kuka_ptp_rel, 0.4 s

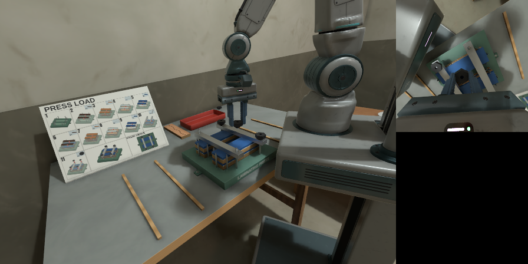R joints -21 3 6 145 -1 32 -102, 304 120 173, -1 -1 -100, 78 63 -1, 30. Torso joints 585. Base. Camera 139 666 404, 46 -78 -42, -88 -46 -10

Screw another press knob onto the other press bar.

PTP_REL {A1 -3.79, A2 1.85, A3 5.27, A4 -2.24, A5 -0.36, A6 0.38, A7 -9.01}
GRIP(15.8)
